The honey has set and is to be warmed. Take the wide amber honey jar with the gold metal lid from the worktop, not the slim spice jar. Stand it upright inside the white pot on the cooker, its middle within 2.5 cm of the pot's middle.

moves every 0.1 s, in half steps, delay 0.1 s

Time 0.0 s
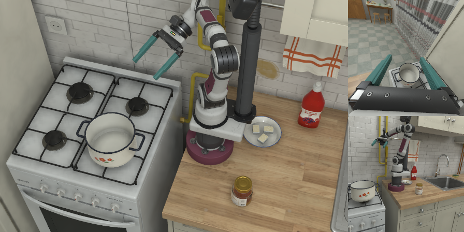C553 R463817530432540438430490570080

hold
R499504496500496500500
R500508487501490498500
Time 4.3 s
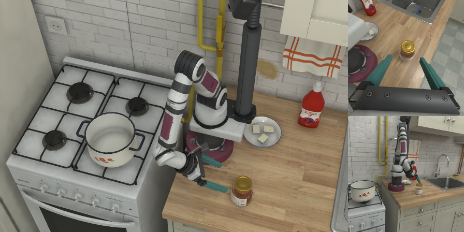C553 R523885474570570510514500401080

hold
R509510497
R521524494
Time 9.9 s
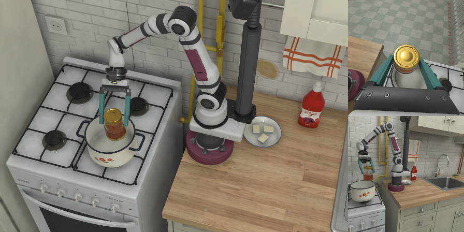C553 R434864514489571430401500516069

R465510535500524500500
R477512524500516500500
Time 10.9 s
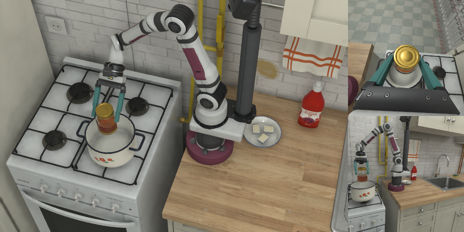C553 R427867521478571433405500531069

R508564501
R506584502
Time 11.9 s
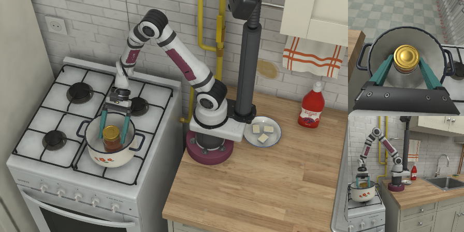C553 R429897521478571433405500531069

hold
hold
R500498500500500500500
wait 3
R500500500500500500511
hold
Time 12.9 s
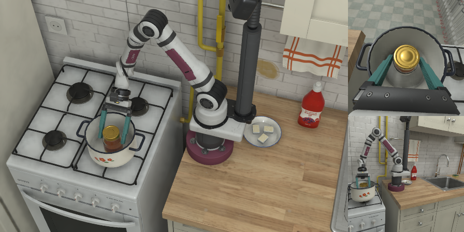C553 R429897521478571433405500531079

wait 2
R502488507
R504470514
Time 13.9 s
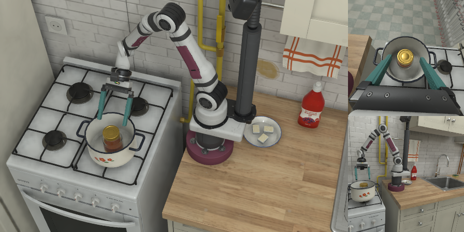C553 R431877528478571433405500531080

R506448513
R502466507
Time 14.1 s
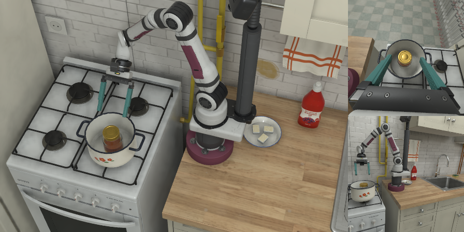C553 R432869531478571433405500531080

R501484504
hold
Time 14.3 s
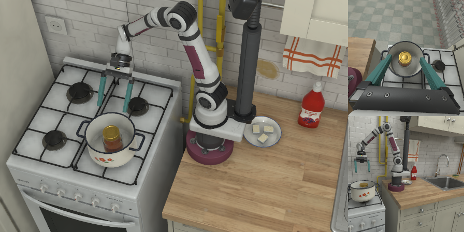C553 R432866531478571433405500531080

R500498500
hold
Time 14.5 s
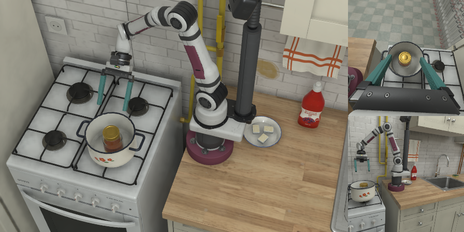C553 R432865532478571433405500531080

hold
hold
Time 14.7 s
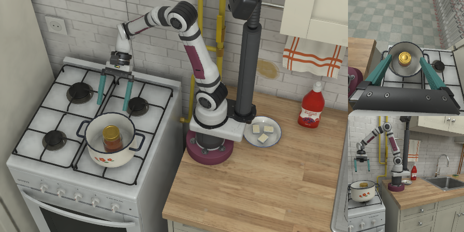C553 R432865532478571433405500531080

hold
hold
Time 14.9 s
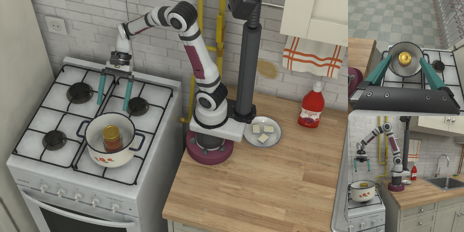C553 R432865532478571433405500531080

hold
hold
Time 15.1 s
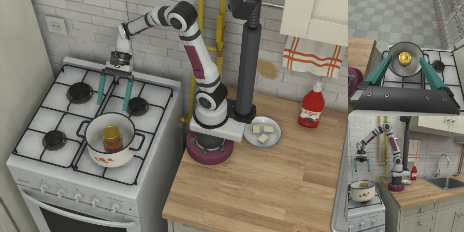C553 R432865532478571433405500531080

hold
hold
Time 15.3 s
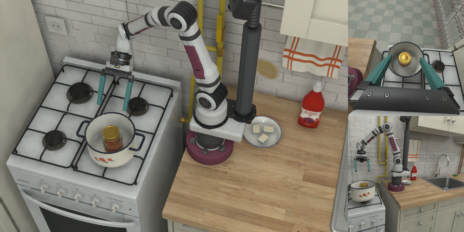C553 R432865532478571433405500531080

done
